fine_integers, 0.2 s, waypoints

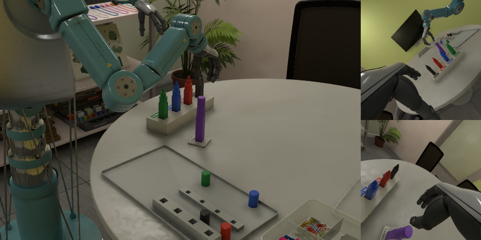R 468 -368 212, 1 0 -100, 100 9 1, 35, tips 15 22 125, 21 72 126, 4 72 125. L 592 103 234, 4 -26 -97, -17 95 -26, 96, tips 15 12 123, 21 -106 124, 4 -106 125. Base. Camera -444 -1375 747, 56 69 -45, 78 -62 2
46800,-36781,21171,21116,23224,102,3503,1542,2162,12462,2130,7152,12563,371,7180,12504,59170,10274,23405,-2650,30837,-4103,9600,1518,1200,12309,2118,-10565,12424,410,-10619,12530,0,0,0

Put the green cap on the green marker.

39538,-45879,19318,22484,21905,-65,3583,1567,2131,12464,2125,7153,12514,374,7187,12500,59094,10317,23370,-2500,30848,-4025,9600,1518,1200,12309,2118,-10565,12424,410,-10618,12530,54,32,3
